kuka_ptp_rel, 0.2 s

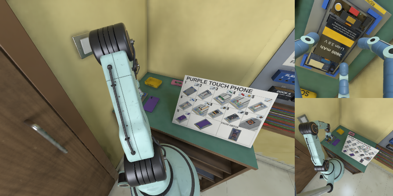R joints 89 30 102 16 49 -67, -5 -504 40, 1 0 -100, 84 -54 1, 65, tips 0 -53 147, 30 17 147, -30 17 147. Torso joints 143. Base. Head -97 43. Camera -26 128 599, -9 -73 -68, -99 13 0

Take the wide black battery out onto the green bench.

PTP_REL {A1 -0.10, A2 0.34, A3 0.19, A4 0.14, A5 -0.53, A6 -0.11}
GRIP(64.6)
